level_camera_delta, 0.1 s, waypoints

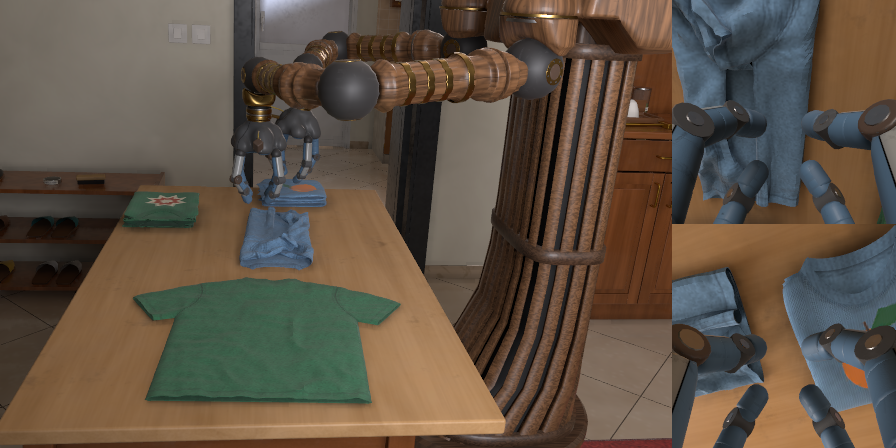R -99 478 1790, -13 99 0, 82 11 56, 47, tips 0 -34 179, 34 0 179, 0 33 179, -34 0 179. L -163 475 1571, 1 100 0, -64 1 -77, 48, tips 0 34 179, 33 0 179, 0 -34 179, -33 0 179. Base. Camera 584, 2 33 94, 100 -5 0

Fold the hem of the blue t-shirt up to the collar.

R538502503498534497501t500499500i499500500m500499500r500500500 L494505553500499501501t500500500i499500500m500500500r501500500 B500500500
